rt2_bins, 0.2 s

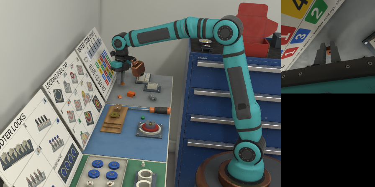R 663 -400 834, 0 0 -100, -77 -63 0, 13. Camera 905 1481 1627, -17 -90 -41, -99 16 5

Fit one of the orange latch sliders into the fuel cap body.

0 122 160 141 129 128 108 254
